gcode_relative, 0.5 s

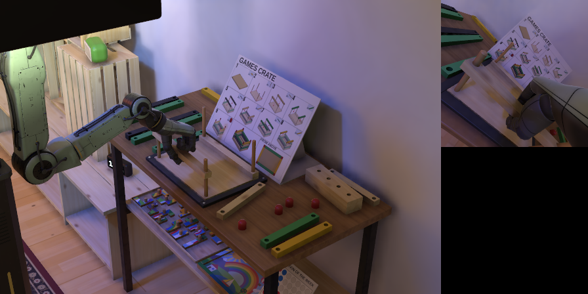R 516 -15 80, 6 -18 -98, 100 -3 7, 0, tips 22 43 147, 23 59 145, 9 55 73, -13 52 68. Base. Camera -539 -1614 1289, 51 68 -52, 80 -60 0

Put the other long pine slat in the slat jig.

G91 G1 X11.6 Y-0.1 Z41.6 A0.0 B-2.7 C0.1 S0.0
M100 (thumb) 0.1 -0.4 1.0
M100 (index) 0.0 -0.5 0.3
M100 (base) -0.1 0.0 0.0
